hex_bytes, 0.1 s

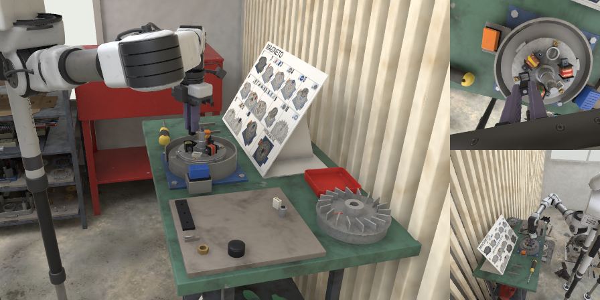R -78 421 1036, 0 100 0, 69 0 -72, 13. Base. Camera 519, 1 43 90, 100 -2 0

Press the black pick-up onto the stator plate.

8007FF80A800800800FFF800800800
